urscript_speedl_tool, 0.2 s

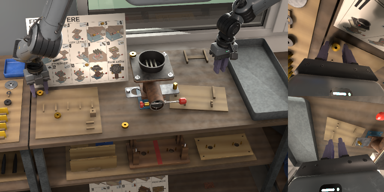R 345 1077 1291, 0 100 0, -91 0 -41, 18. L -396 1248 1308, 1 100 0, 91 -1 41, 44. Base. Camera 2075, 3 69 72, 100 -4 0

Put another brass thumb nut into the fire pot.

speedl(in_tool([0.000, 0.000, 0.000, 0.00, 0.00, 0.00]), a=5) # right
rq_move(207) # right
speedl(in_tool([0.000, 0.000, 0.000, 0.00, 0.00, 0.00]), a=5) # left
rq_move(236) # left
set_base([0.000, 0.000, 0.00])
